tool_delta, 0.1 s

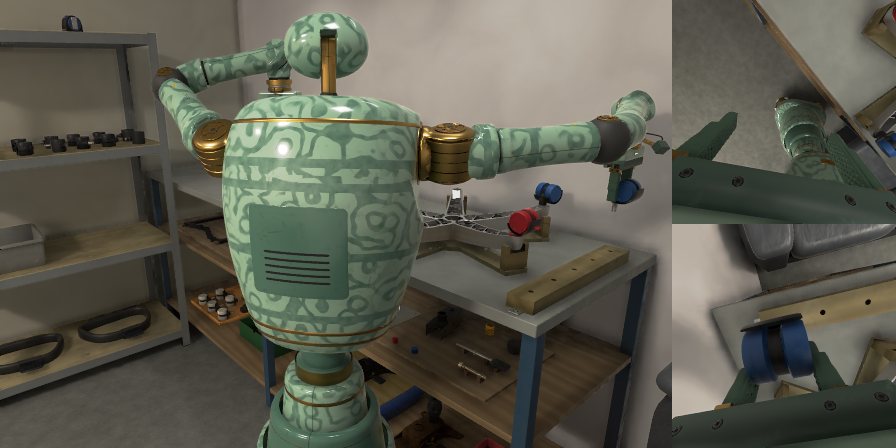R 703 309 1232, -1 100 3, -78 1 -63, 53. L -153 172 1406, 0 100 0, 96 0 -28, 110. Base. Camera 495, 0 29 96, 100 2 0

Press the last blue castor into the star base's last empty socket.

R497507457499500500490 L500500500500500500500
